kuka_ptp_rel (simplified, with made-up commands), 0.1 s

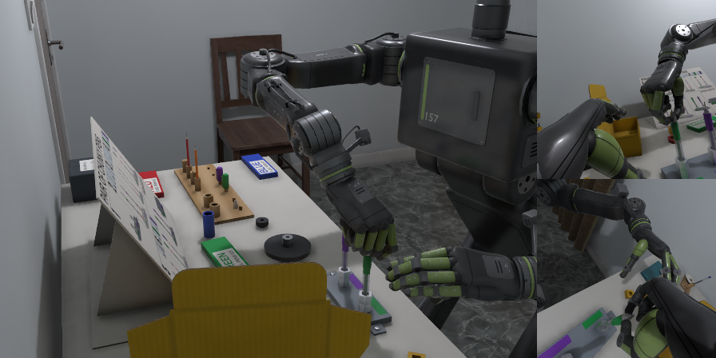R joints 90 16 -96 94 106 -50 -28, 400 96 118, 0 0 -100, -17 99 0, 1, tips 17 35 105, 19 58 107, 7 43 65, -10 41 57, -22 41 52. L joints -14 13 23 127 83 -58 -26, 397 201 122, 42 -67 -61, -74 14 -66, 96, tips 15 12 123, 21 -106 124, 4 -106 125, -13 -107 122, -28 -104 102. Torso joints 392. Base. Camera 967 655 600, -51 -76 -40, -83 56 -1

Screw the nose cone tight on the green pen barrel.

R: PTP_REL {A1 3.21, A2 0.03, A3 -3.19, A4 2.64, A5 -4.04, A6 3.37, A7 10.71}
R: GRIP(0.2)
L: PTP_REL {A1 0.17, A2 0.21, A3 0.10, A4 0.37, A5 -0.19, A6 -0.11, A7 0.71}
SET_torso({t1 -2.9})
